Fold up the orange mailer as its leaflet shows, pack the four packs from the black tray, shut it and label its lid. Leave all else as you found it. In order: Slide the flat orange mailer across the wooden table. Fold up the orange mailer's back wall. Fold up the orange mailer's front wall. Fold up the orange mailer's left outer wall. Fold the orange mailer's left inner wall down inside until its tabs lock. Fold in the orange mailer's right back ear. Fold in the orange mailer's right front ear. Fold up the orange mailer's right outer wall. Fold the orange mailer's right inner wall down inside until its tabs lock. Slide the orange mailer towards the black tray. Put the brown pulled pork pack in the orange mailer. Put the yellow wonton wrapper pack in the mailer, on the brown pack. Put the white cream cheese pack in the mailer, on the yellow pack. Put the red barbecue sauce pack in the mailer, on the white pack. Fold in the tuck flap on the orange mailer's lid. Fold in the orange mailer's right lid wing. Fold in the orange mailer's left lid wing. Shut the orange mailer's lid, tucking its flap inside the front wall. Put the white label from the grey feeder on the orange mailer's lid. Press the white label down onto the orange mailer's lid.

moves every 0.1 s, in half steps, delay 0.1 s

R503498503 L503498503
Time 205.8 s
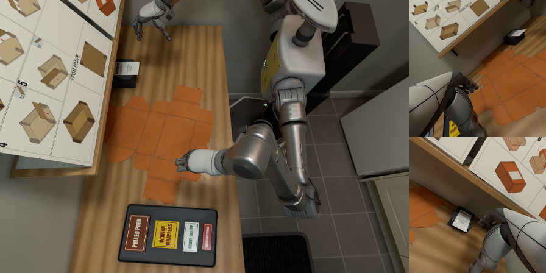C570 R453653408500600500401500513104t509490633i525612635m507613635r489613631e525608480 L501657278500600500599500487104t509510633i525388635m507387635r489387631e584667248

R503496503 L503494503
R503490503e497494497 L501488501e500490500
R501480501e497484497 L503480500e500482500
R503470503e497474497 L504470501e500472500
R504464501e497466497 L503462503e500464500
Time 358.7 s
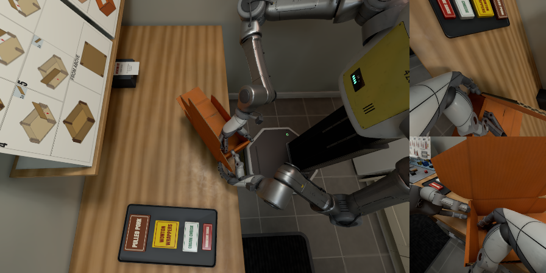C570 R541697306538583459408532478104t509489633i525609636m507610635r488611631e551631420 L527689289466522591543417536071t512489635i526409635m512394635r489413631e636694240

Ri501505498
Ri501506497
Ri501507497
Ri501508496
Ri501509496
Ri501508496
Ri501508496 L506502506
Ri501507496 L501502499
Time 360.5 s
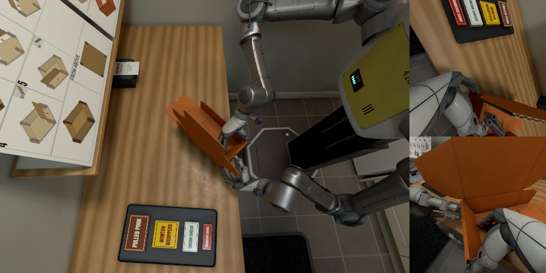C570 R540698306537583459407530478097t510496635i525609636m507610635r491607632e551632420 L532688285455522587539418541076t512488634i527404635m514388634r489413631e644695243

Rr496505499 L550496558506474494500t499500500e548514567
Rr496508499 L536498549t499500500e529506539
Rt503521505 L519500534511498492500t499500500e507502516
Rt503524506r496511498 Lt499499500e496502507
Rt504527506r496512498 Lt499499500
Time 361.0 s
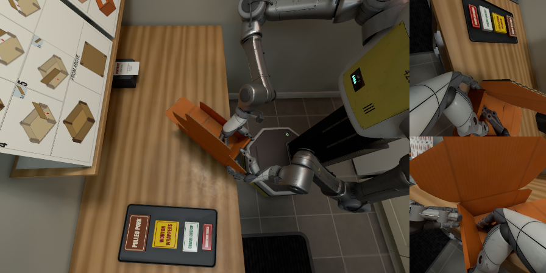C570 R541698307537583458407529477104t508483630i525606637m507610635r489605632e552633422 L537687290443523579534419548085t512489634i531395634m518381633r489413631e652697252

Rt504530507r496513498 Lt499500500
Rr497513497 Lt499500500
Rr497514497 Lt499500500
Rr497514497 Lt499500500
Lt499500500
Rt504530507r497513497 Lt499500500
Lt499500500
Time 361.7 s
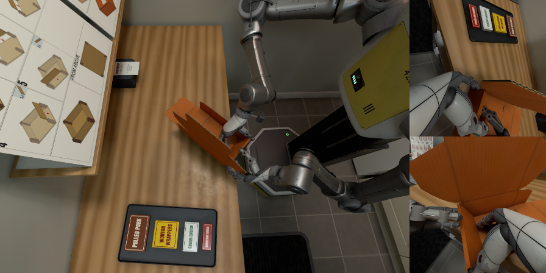C570 R541698307537583458407529477104t508484631i525606637m507610635r489610632e552633422 L537687290443523579534419548085t512489634i532395634m518381633r489413631e652697252

Rr496512497 Lt499500500
Rr496509497 Lt499499500
Rt505532507 Lt499499500
Rt505533507r496507498 Lt499500500
Rt505533507 Lt499500500
Rr496505499 Lt499500500
Rt505531506 Lt499500500
Rr496504499 Lt499500500
Rt505532506r496503499 Lt499500500
Lt499500500
Rr496502500 Lt499499500
Rt504531506 Lt499499500
Rr497501500 Lt499500500
Rt504530506r497500500
hold
Rr497499501
Lt499500499
Rr497498501 Lt499500499
Rr497498501 Lt499500500
Rr497497501 Lt499500500
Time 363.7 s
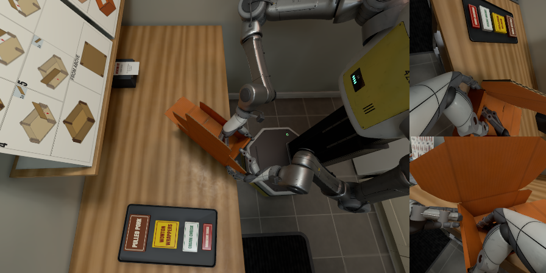C570 R541698307536583458407528476104t508485631i525606637m507610635r488613631e552633422 L537687290443523579534419548084t512488634i532395634m518381633r489413631e651697252

Lt499500500
Rr497496501 Lt499499500
Rr497496502 Lt499499500
Lt499500500
Rr497495502 Lt499500500
Lt499500500
Rt504531507r497495501 Lt499500500
Rr497494501 Lt499500500
Lt499500500
Rt505536508 Lt499500500
Rt505538509 Lt499500500
Rt505537508r499496501 Lt499500500
Rr499497501 Lt499499500
Lt499499500
Lt499500500
Lt499500500
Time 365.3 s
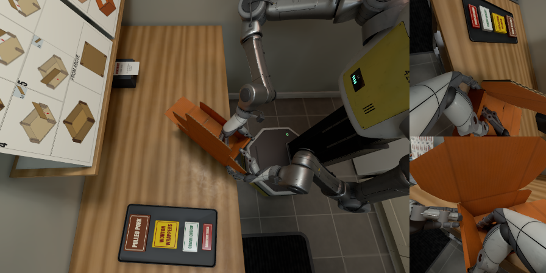C570 R541698307536583458407529477104t508484631i525606637m507610635r488610631e552633422 L537687290443523579534419548085t512489635i532395634m518381633r489413631e651697252

Lt499500500
Lt499500500
Lt499500500
Rr499497500 Lt499500500
Lt499500500
hold
Rr500499501
hold
Rr500500501
hold
hold
Rr499501500
hold
hold
Rr499502500
hold
hold
Rr499503499
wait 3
Rr499503500
Rr499504500
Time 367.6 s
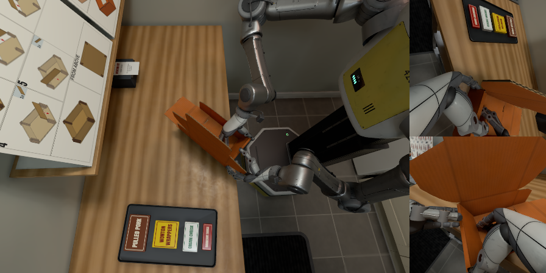C570 R541698307537583458407529477104t508485631i525606637m507610635r489610631e552633422 L537687290443523579534419548085t512489635i532395634m518381633r489413631e651697252

hold
hold
hold
Rr499505499
hold
hold
Rr499506499
hold
Rr499506498
hold
hold
Rr498506499
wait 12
Rr498505500
hold
hold
hold
R489508486506506494500 L505502523511508492500
L500502520511512492500
R489508486506508494500r497506498 L494502520513514490500
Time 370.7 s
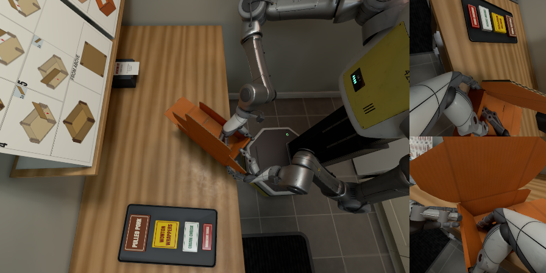C570 R541698307536583458407529478104t508486632i525606637m507610635r489611632e552633422 L536687289445524580535419548085t512489635i531395634m517381633r489413631e650697250

R489508486504510496500 L490504518513516490500
R489508486504512496500 L486504517511518492500
R490508487506512494500r498504499 L483502517510520493500t499499499
R493508487506512494500 L480502517510520493500t499499499
R493508487504512496500i500506498r499501500 L478502518510522493500t499500500
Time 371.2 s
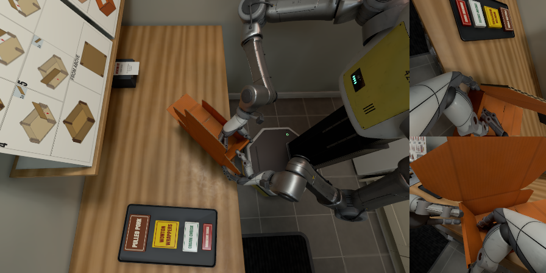C570 R540698306534583456406530484100t509492634i525607636m507610635r487615630e552635421 L531688288454524586538419544080t512488634i529399634m515384633r489413631e642695243

R493508487504512496500 L478500518511524495500t499500500
R493508487503512494500i501506498r500498501 L478500518510524493500t499500500
R493508487501512496500r500497501 L480500519509524495500t499500500
R492508489501512496500t503522503i501505498r501496501 L483500519509526495500t499500500
R490508487503512497500t503520503r501496501 L483498519509526495500t499500500
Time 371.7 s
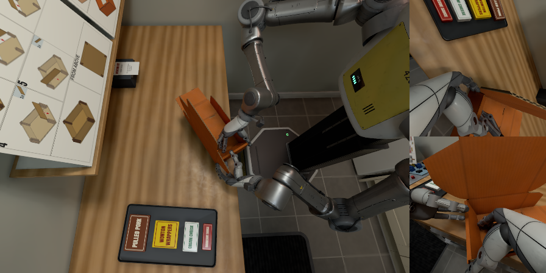C570 R540697304530583453405530494098t510497635i524611635m507610635r488614631e553638418 L525688289471523593545418535077t512488634i527403635m513388634r489413631e631691235

R488508487503512497500i502504498r501496501 L483498519506526494500t499500500
R488508487501514496500t503518503i502504498e493504479 L487498521506526494500t499500500
R487506490501514499500t503518503i502504498 L490498521506526494500t499500500
R487506490501512499500t503518503i502504498 L493498521504524496500t499499500
R487508490501510499500i502505497 L493498521503524494500t499499500
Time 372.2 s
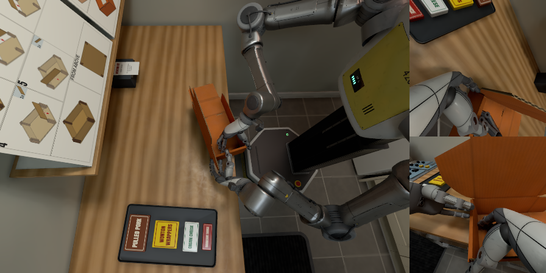C570 R538698302525583450405531504100t509495634i524611635m507610635r489610631e552640414 L520688292490522597551417524077t512489634i527403635m513388634r489413631e620687229

R487508490501512499500t503518503i502506497r500501500 L494498520503524494500t499500500
R487506493501512499500i502507497 L494498520503522494500t499500500
R486506494501512499500i503507496 L495500518503522494500t499500500
R487506496501514499500t502517503i503507496 L498498518503520494500t499500500
R489506497500516500500t502516503i503507496 L501498518503518494500t499500500
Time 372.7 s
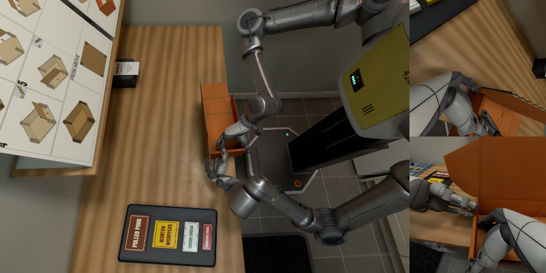C570 R537698300519583448406531515101t510496635i525614634m507610635r489611631e552642410 L516688294507523597554417515076t512488634i526404635m513388634r489413631e610683227

R487506498499514499500t502516503 L502498517503518494500t499500500
R489506500500512497500t502517503i502506497 L504498516503516494500t499500500
R489508500501512499500i502506497 L503498514502514493500t499500500
R489508500500510500500 L504498513502512493500t499499500
R489508500500508500500t502516503i502505497r499501500 L507498513503510494500t499499500
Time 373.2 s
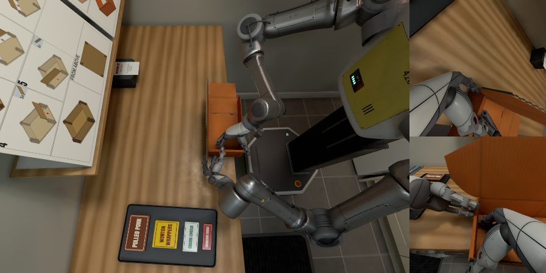C570 R536698299513583446408531525103t509495634i525617633m507610635r489611631e553645408 L515688296519522596555417509076t512489634i526404635m512389634r489413631e604680227

Rt502515503e497496494 Lt499500500
L510498510500504494500t499500500
R490506501500500497500 L510498507t499500500
Rt502516503i502504497r500501499 Lt499500500
Lt499500500
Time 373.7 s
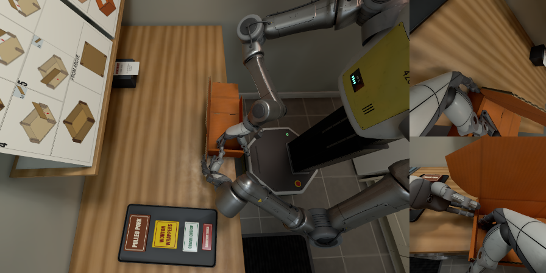C570 R536698299512583446409531527104t509493634i525617633m507610635r489611631e553645407 L515688297520523595555417508076t512489635i526404635m512389634r489413631e603679227

Lt499500499
R491506503r500501500 Lt499500499
Ri503504498 Lt499500500
Lt499500500
Rt502514503 Lt499499500
Lt499499500
Ri502504498 Lt499500500
Lt499500500
Ri502503498 Lt499500500
Ri502503498 Lt499500500
Ri502503498 Lt499500500
Ri502504498r499501501 Lt499500500
Lt499500500
Lt499500500
Lt499500500
Lt499499500
Rr499502499 Lt499499500
Lt499500500
Lt499500500
Lt499500500
Rt502517503 Lt499500500
Lt499500500
Ri502503498 Lt499500500
Rt502514503i502503498 Lt499500500
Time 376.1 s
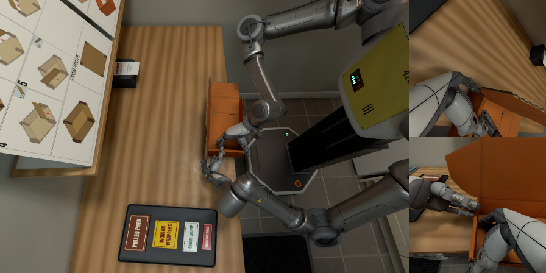C570 R536698299512583446409531528104t509493634i525616633m507610635r489611631e553645407 L515688296520522595555417508076t512489635i526404635m512389634r489413631e603679227

Ri502503498 Lt499499500
Rt502514503i502504498 Lt499499500
Lt499500500
Lt499500500
Lt499500500
Lt499500499
Lt499500499
Lt499500500
Lt499500500
Lt499500500
Lt499500500
Rr499502500 Lt499500500
Lt499500500
Lt499499500
Lt499499500
Lt499500500
Lt499500500
Rr499503499 Lt499500500
Lt499500500
Lt499500500
Ri503503498 Lt499500500
Ri503503498 Lt499500500
Ri503503498 Lt499499500
Ri503503498 Lt499499500
Ri503503498r499502500 Lt499500500
Ri503503498 Lt499500500
Ri502503498 Lt499500500
Ri502504498 Lt499500500
Lt499500500
Lt499500500
Lt499500500
Lt499500500
Lt499499500
Lt499499500
Rr499501500 Lt499500499
Lt499500499
Lt499500500
Lt499500500
Lt499500500
Lt499500500
Rr499501499 Lt499500500
Lt499500500
Lt499500500
Rr499501500 Lt499500500
Lt499499500
Lt499499500
Rr500500501 Lt499500500
Ri502503498 Lt499500500
Lt499500500
Lt499500500
Rt502515503 Lt499500500
